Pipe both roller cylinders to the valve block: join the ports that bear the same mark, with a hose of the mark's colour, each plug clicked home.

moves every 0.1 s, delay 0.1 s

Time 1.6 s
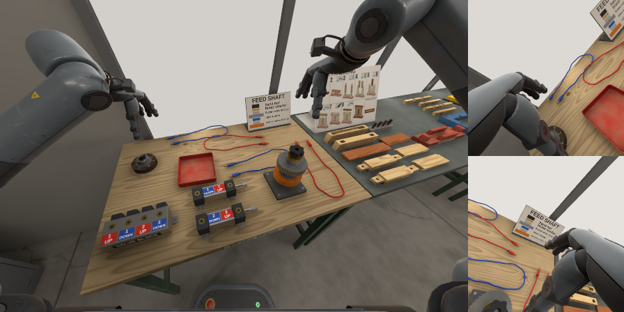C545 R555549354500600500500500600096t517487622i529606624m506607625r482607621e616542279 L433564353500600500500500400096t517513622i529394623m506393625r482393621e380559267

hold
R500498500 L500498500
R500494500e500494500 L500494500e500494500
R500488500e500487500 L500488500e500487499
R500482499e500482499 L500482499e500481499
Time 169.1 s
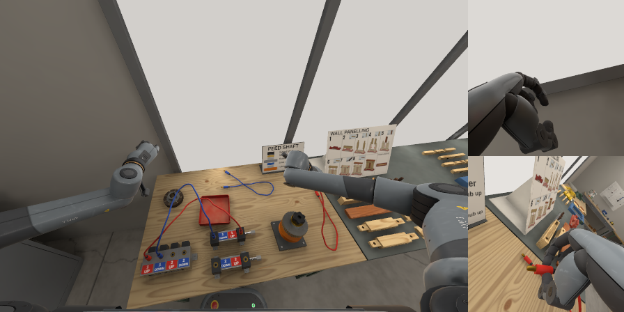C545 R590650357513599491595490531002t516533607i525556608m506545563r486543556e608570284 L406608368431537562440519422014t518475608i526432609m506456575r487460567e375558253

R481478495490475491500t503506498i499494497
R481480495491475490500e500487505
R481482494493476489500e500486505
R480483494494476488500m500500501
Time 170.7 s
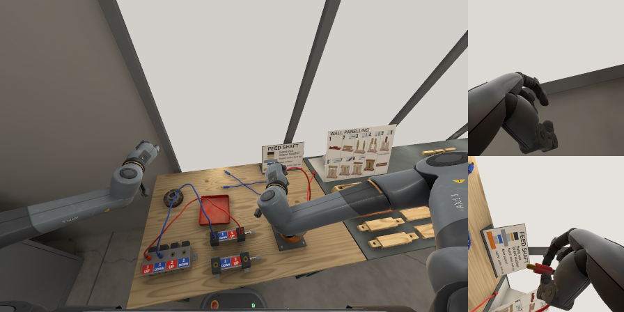C545 R548620342568557545462474589003t517531607i525556609m506545563r486543556e604556292 L406608368431537562440519422014t518475608i526432609m506456575r487460567e375558254

R477494489503489496500t503512495i499490494
R491497495t502507497i499494496
hold
hold
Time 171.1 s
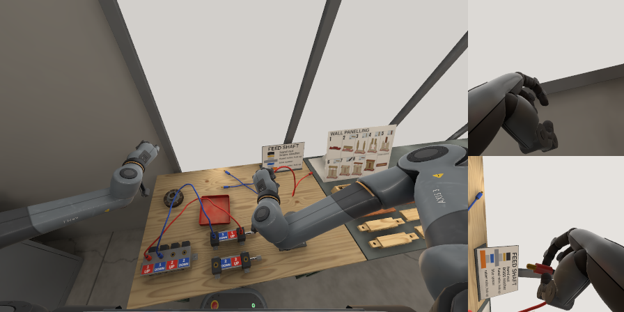C545 R538616338563550560446473580002t517532607i525556609m506545563r486543556e600556296 L406608368431538562440519422014t518475608i526432609m506456575r487460567e376558253

hold
hold
hold
hold
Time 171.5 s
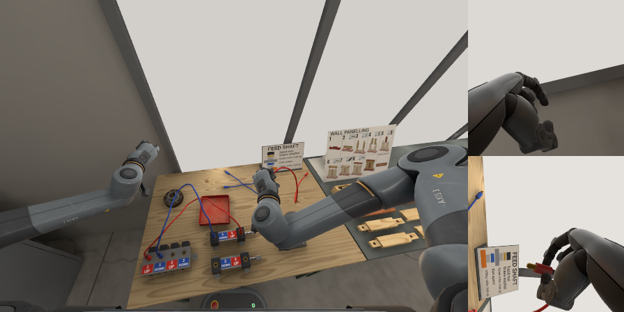C545 R538617338563550559446473580003t517532607i525556608m506545563r486543556e600556296 L406608368431538562440519422014t518475608i526432609m506456575r487460567e375558253

R500500500
hold
hold
hold
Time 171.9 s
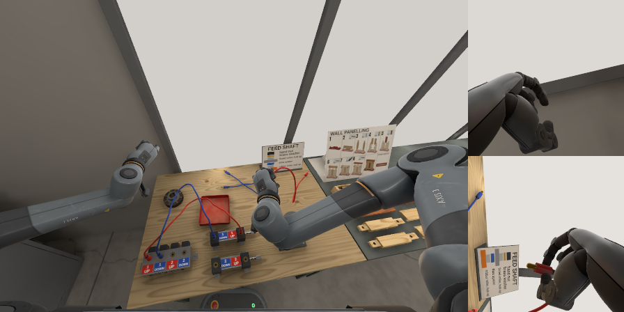C545 R538617338563550559446473580003t517532607i525556608m506545563r486543556e600556296 L406608368431537562440519422014t518475608i526432609m506456575r487460567e375558254

hold
hold
hold
hold
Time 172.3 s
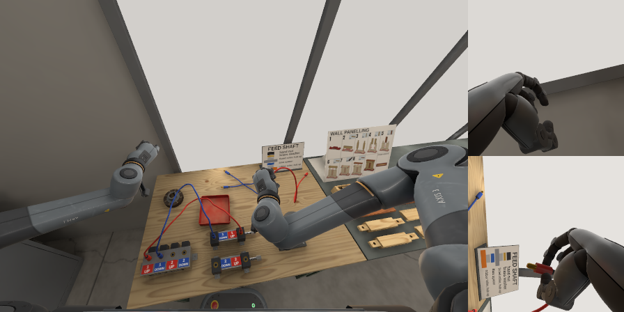C545 R538617338563550559446473580003t517532607i525556608m506545563r486543556e600556296 L406608368431538562440519422014t518475608i526432609m506456575r487460567e375558254

hold
hold
B498500502
B488500511
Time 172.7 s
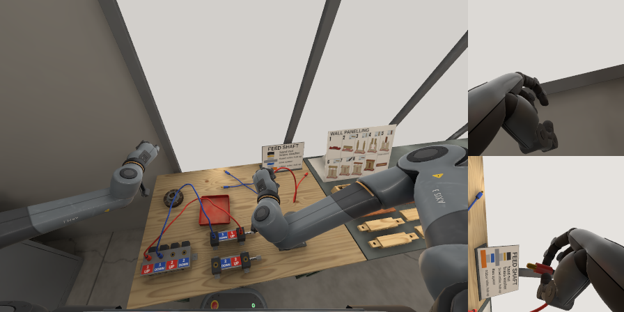C545 R538617338563550559446473580003t517532607i525556608m506545563r486543556e600556296 L406608368431538562440519422014t518475608i526432609m506456575r487460567e375558254

B473499525
L499498495 B458498539
R497496491501500499500 L497496490 B449498547
B444497550
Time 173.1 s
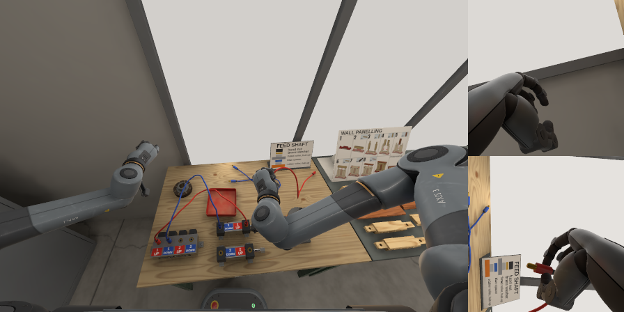C546 R538617338563550559446474580003t517532607i525556608m506545563r486543556e601556294 L406609367431538562440518422014t518475608i526432609m506456575r487460567e376558256

B445497549
B451498543
R503502505 B463499530
L503502506 B477499519
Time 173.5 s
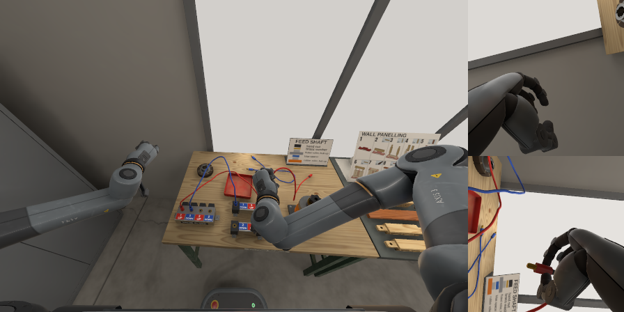C545 R538616339564549559446474580003t517532607i525556608m506545563r486543556e601557299 L406608368431537562440519422014t518475608i526432609m506456575r487460567e376558259

R502502505
L501502505
hold
hold
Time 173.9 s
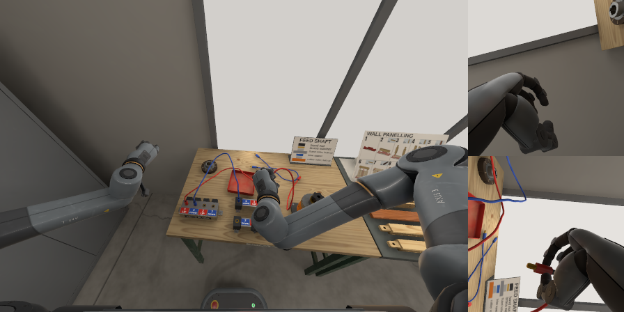C545 R538617338564550559446474580003t517532607i525556608m506545563r486543556e600556296 L407608367431538562440519422014t518475608i526432609m506456575r487460567e375558253

hold
hold
hold
L500501501
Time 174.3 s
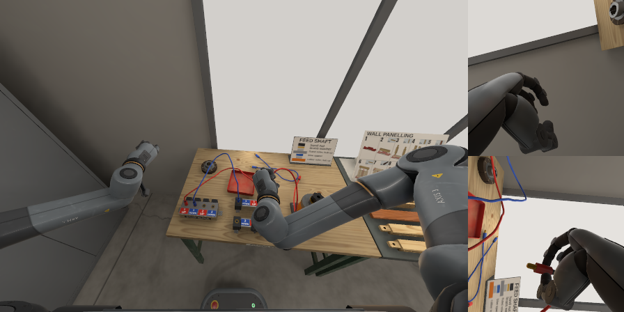C545 R538617339564550559446474580003t517532607i525556608m506545563r486543556e600556297 L406608368431537562440519422014t518475608i526432609m506456575r487460567e375558254

hold
hold
hold
hold
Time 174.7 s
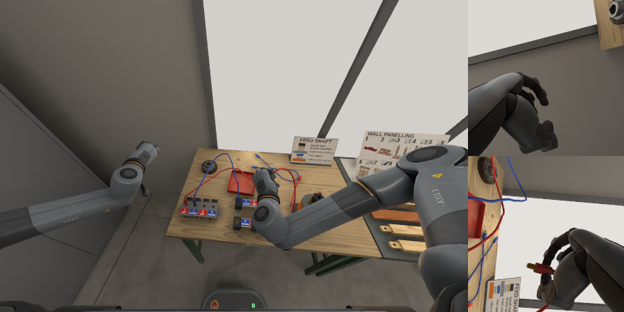C546 R538617338564550559446474580003t517532607i525556608m506545563r486543556e600556296 L406609367431538562440519422014t518475608i526432609m506456575r487460567e375558253

R486500494500497500500
R471502489500493500500
R456504484501487499500e476510515
R446505482501481499500e470509516
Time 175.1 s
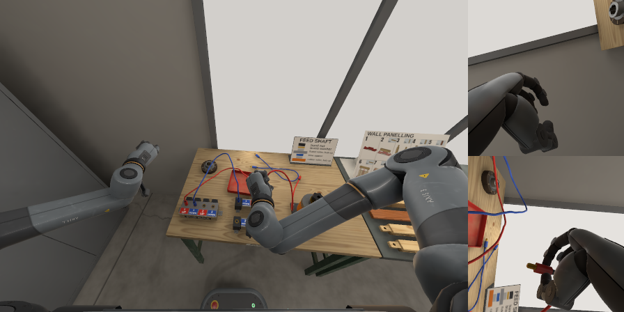C545 R529617335559550564440474576003t517532607i525556608m506545563r486543556e596559298 L406608367431537562440519422014t518475608i526432609m506456575r487460567e375558254

R444508483501476499500e471504514
R446510488502473500500t502509496i499493497e476500511
R451512495502472500500t503510495i500492496e480493510
R455515502501472500500t503512494i499490495e484488509
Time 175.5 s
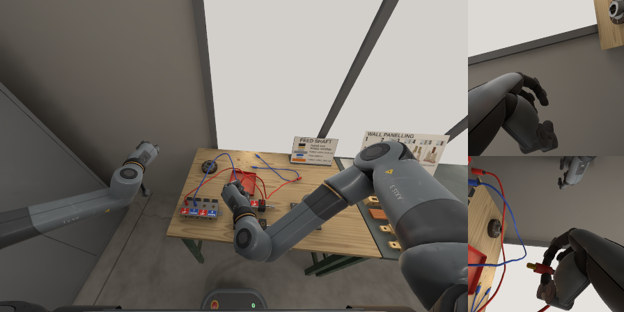C545 R505621330533547582417473549003t517532607i525556609m506545563r486543556e585561304 L407609368431538562440519422014t518475608i526432609m506456575r487460567e376558254

R456518509501472500500t503513494i499488494e485487508
R457523514501472500500t503514493i499487492e482491507
R457530518501473500500t503516493i499485491e479499506
R458536520501476500500e473508505
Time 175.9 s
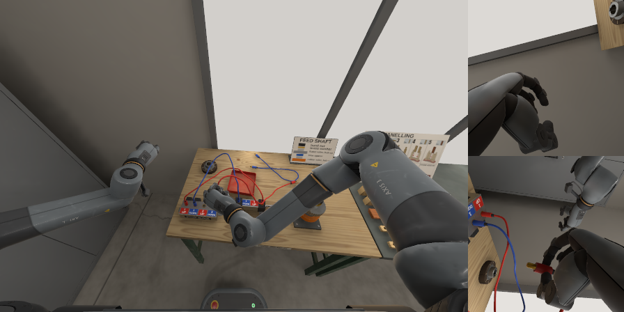C545 R484630335498544590404473511002t518532606i525556609m506545563r486543556e576557308 L406608368431537562440519422014t518475608i526432609m506456575r487460567e375558254

R462543519500482500500e469520502
R466547517499488500500e466528498
R475541513499494500500
R484530508
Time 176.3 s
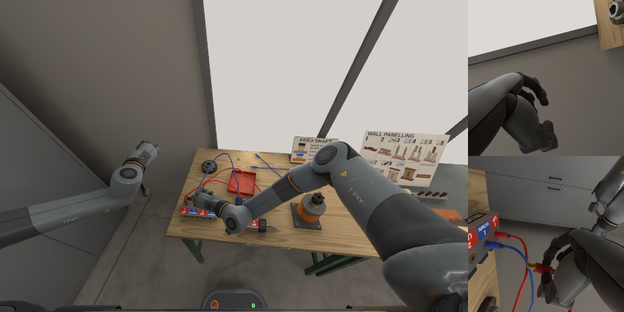C545 R467648342477543587405472488002t517533606i525556609m506545563r486543556e563565309 L407608367431538562440519422014t518475608i526432609m506456575r487460567e375558253

R493516504
hold
hold
Rt503513494i499487492
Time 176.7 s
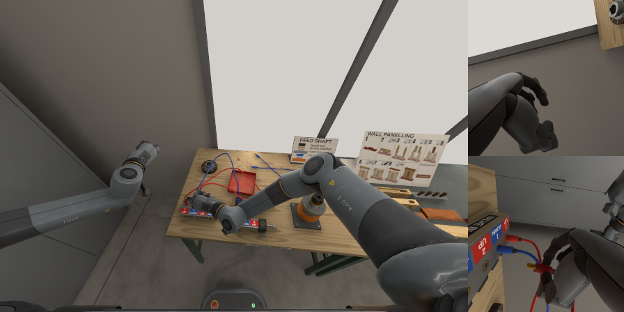C545 R464654344476544587405472488002t517533606i525556609m506545563r486543556e557572307 L406608368431537562440519422014t518475608i526432609m506456575r487460567e375558254

R500500500t502509497i499491495m500500499
Rt502506498i499493497
R500504501501500500500
R499510504502500500500i499493496e502513494
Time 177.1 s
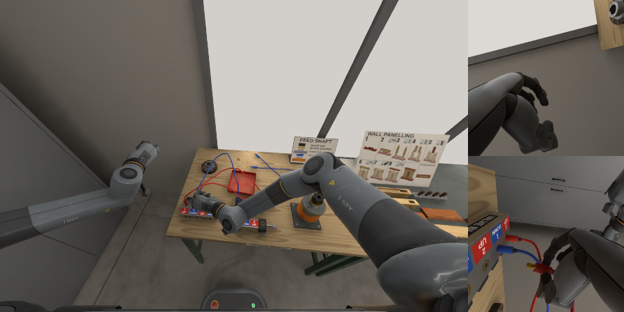C545 R464654344476544587405472488002t518532607i525557610m506545563r486543556e557572307 L407608367431538562440519422014t518475608i526432609m506456575r487460567e375558253

R499516507502500500500e500521491
R499523508502500500500
R498524507t501508497i499492495m500500501e492523488
R498520504t501509496i499490494e497522488
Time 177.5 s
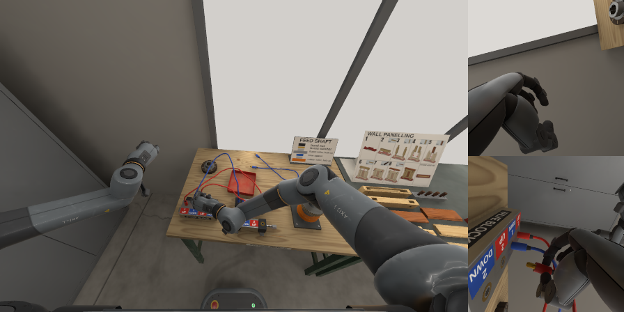C545 R463662347476541588405473487003t518532607i525557610m506545563r486543556e556580304 L406609367431538562440519422014t518475608i526432609m506456575r487460567e375558253

R500512501t501512495i499487492e501515492
R501505500t501514494i499486491
Rt502515494i499484490
Rt502511496i499488493m500500499
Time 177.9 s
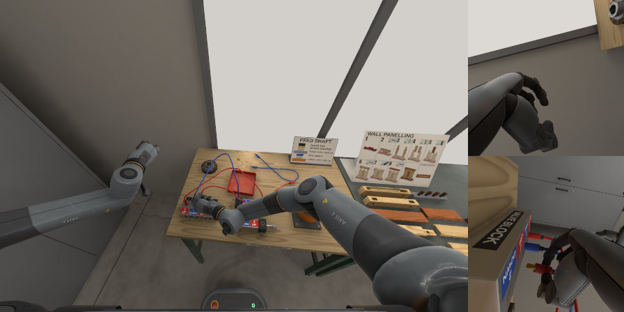C545 R463667348476541588405472487002t517533607i525556609m506545563r486543556e556586300 L406608368431538562440519422014t518475608i526432609m506456575r487460567e375558254

Rt502507498i500492495
hold
hold
hold
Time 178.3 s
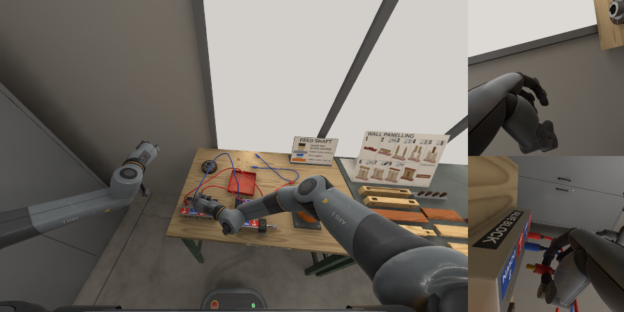C545 R463667348476541588405472487002t517532607i525556610m506545563r486543556e556586300 L407608367431538562440519422014t518475608i526432609m506456575r487460567e375558253

hold
hold
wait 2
R499501498
R499502497m500500501e502505497
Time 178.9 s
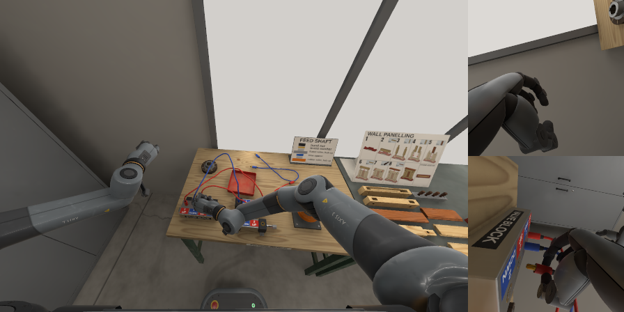C545 R463667348476541588405473487002t517532607i525556610m506545563r486543556e556586300 L407608368431538562440519422014t518475608i526432609m506456575r487460567e375558253

R500503497i499492496e503508495
R501505498e503508495
R500505498t501507498
R500505498
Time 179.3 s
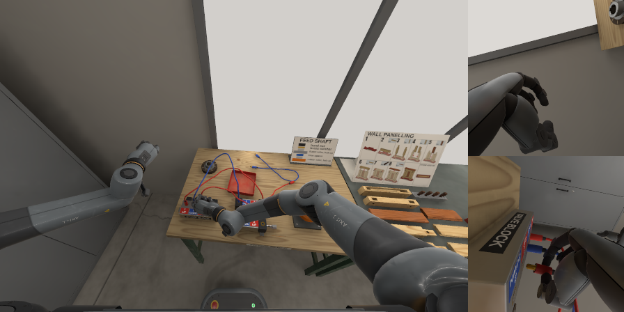C545 R463668347476541588405473487002t517532607i525556610m506545563r486543556e556589298 L406608368431538562440519422014t518475608i526432609m506456575r487460567e375558254

R500503499
R501503499
R502503498
R502503497t502508497i499491495
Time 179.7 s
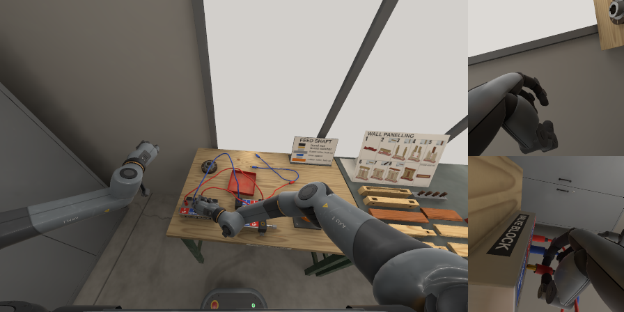C545 R463669347476541588405472487002t516532607i525556610m506545563r486543556e556590298 L407608368431537562440519422014t518475608i526432609m506456575r487460567e375558254

R503503497t503510496i499490494
R503503497t503511496i499488493
R502503497t504512495i499487492
R501504497t504513494i499486491
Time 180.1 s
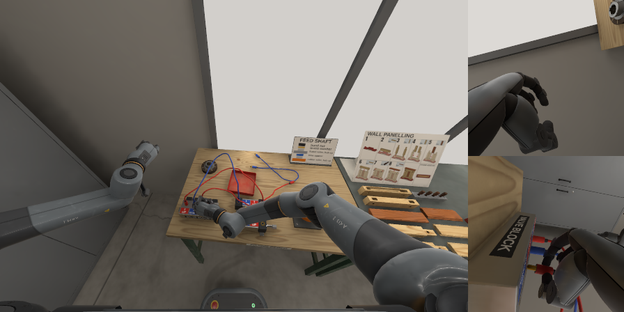C545 R464670346476541588405472487001t516533607i525556610m506545563r486543556e557590298 L406608368431537562440519422014t518475608i526432609m506456575r487460567e375558254

R501504496t504514494
R501504496t504513494i499485491
R502504496
R502505496
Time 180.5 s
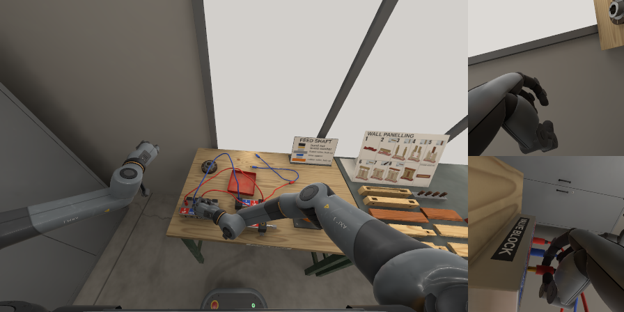C545 R463670345476541588405472487001t515534607i525556610m506545563r486543556e557590297 L406608368431537562440519422014t518475608i526432609m506456575r487460567e375558254

R502506497
R502506498
R502506499
R501507500
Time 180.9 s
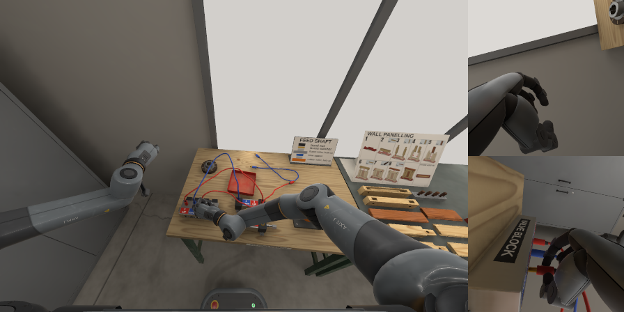C545 R464670344476540588405472487000t514534607i525556610m506545563r486543556e557591297 L406608368431537562440519422014t518475608i526432609m506456575r487460567e375558254

hold
R500500501500500500500
hold
hold
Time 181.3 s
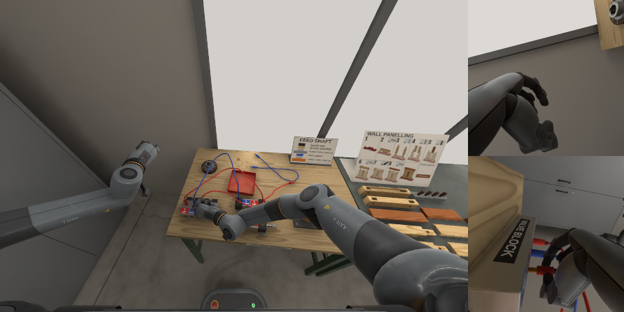C545 R464670344476540588405472487000t514534607i525556610m506545563r486543556e557591297 L406608368431537562440519422014t518475608i526432609m506456575r487460567e375558254

hold
hold
R500500499
Ri499487492
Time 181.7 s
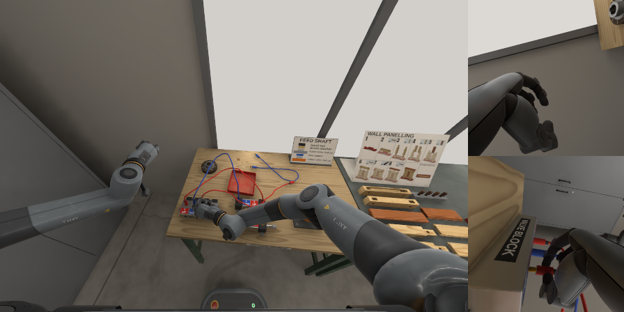C545 R464670344476540588405472487001t514533607i525556610m506545563r486543556e557591297 L406608368431537562440519422014t518475608i526432609m506456575r487460567e375558254

Rt504508497i499490495m500500499
R500497500t504506498i500492496
R500494500500500499500
R498493502
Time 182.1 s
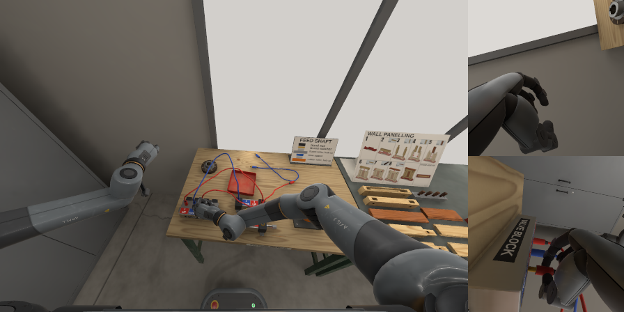C545 R464670344476540588405472487002t515532608i525556610m506545563r486543556e557591297 L406608367431538562440519422014t518475608i526432609m506456575r487460567e375558253

R497495505
R498497504
hold
hold
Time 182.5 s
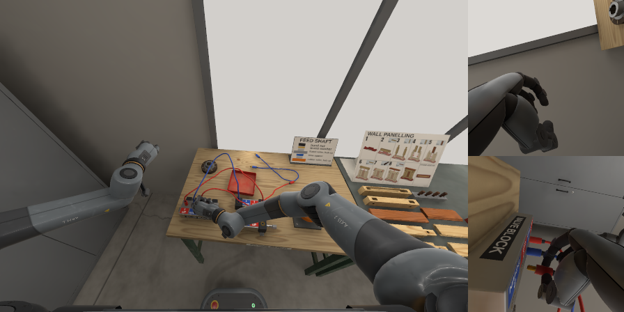C545 R463668345476541588405473487002t516532608i525556610m506545563r486543556e558589298 L407608367431538562440519422014t518475608i526432609m506456575r487460567e375558253

R500500500
hold
R501501500
R503503501
R503504501
R501504500
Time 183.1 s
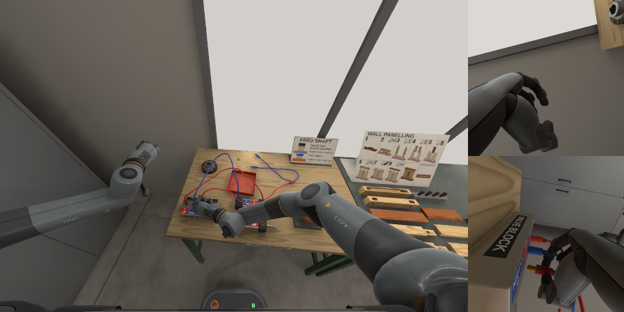C545 R464669346476540588405473487002t516532608i525556610m506545563r486543556e558590298 L407608368431538562440519422014t518475608i526432609m506456575r487460567e375558253

R500504499t501508497m500500501
R500504499
hold
R502503498t503509497i500491495
